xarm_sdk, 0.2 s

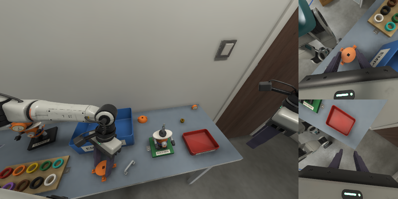R 421 -320 178, 0 0 -100, 71 -70 0, 45. L 241 245 33, -39 13 -91, 31 95 0, 60. Base. Head 13 40. Camera 153 19 529, 75 17 -64, 23 -97 0
right.set_servo_cartesian([421.2, -319.9, 177.7, 179.9, -0.1, 45.6])
right.set_gripper_position(298)
left.set_servo_cartesian([241.5, 244.8, 32.6, -180.0, -24.1, 161.9])
left.set_gripper_position(397)
base.move(0.0, 0.0, 0.0)
head.move(13.2, 40.1)

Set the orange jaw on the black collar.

left.set_servo_cartesian([241.8, 243.4, 51.1, -180.0, -24.1, 161.9])
left.set_gripper_position(320)
